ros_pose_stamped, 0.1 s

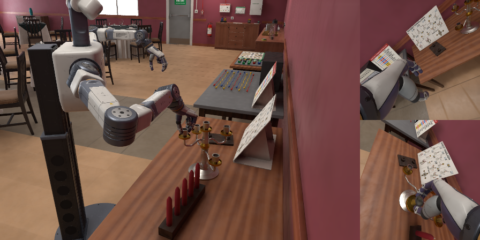R 472 -209 234, 0 0 -100, 87 49 0, 22, tips 15 28 124, 24 66 125, 6 66 125, -10 41 57, -21 41 52. L 429 400 373, 0 0 -100, -91 42 0, 55, tips 15 -12 125, 24 -82 125, 6 -82 126, -10 -40 66, -21 -39 59. Base. Camera 223 -1291 769, 19 90 -40, 98 -20 2
right_pose: {position: {x: 0.4721, y: -0.2088, z: 0.2344}, orientation: {x: -0.506, y: -0.862, z: 0.002, w: 0.000}}
right_gripper: {position: 0.0222}
right_thumb: {thumb_x: 0.0146, thumb_y: 0.0285, thumb_z: 0.1241}
right_index: {index_x: 0.0241, index_y: 0.0659, index_z: 0.1249}
right_middle: {middle_x: 0.0061, middle_y: 0.0655, middle_z: 0.1247}
right_ring: {ring_x: -0.0096, ring_y: 0.0409, ring_z: 0.0574}
right_little: {little_x: -0.0214, little_y: 0.0408, little_z: 0.0520}
left_pose: {position: {x: 0.4295, y: 0.3997, z: 0.3731}, orientation: {x: -0.536, y: 0.844, z: 0.001, w: 0.000}}
left_gripper: {position: 0.0553}
left_thumb: {thumb_x: 0.0147, thumb_y: -0.0121, thumb_z: 0.1247}
left_index: {index_x: 0.0241, index_y: -0.0822, index_z: 0.1254}
left_middle: {middle_x: 0.0064, middle_y: -0.0824, middle_z: 0.1256}
left_ring: {ring_x: -0.0102, ring_y: -0.0404, ring_z: 0.0660}
left_little: {little_x: -0.0212, little_y: -0.0394, little_z: 0.0592}
base: {forward: 0.0000, left: 0.0000, turn_left: 0.000}

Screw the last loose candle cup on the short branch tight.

right_pose: {position: {x: 0.4731, y: -0.2078, z: 0.2345}, orientation: {x: -0.683, y: -0.730, z: 0.002, w: 0.001}}
right_gripper: {position: 0.0067}
right_thumb: {thumb_x: 0.0176, thumb_y: 0.0415, thumb_z: 0.1206}
right_index: {index_x: 0.0226, index_y: 0.0578, index_z: 0.1234}
right_middle: {middle_x: 0.0061, middle_y: 0.0595, middle_z: 0.1227}
right_ring: {ring_x: -0.0101, ring_y: 0.0414, ring_z: 0.0570}
right_little: {little_x: -0.0214, little_y: 0.0417, little_z: 0.0511}
left_pose: {position: {x: 0.4293, y: 0.3996, z: 0.3731}, orientation: {x: -0.536, y: 0.844, z: 0.001, w: 0.000}}
left_thumb: {thumb_x: 0.0146, thumb_y: -0.0121, thumb_z: 0.1248}
left_ring: {ring_x: -0.0103, ring_y: -0.0403, ring_z: 0.0660}
left_little: {little_x: -0.0216, little_y: -0.0394, little_z: 0.0585}
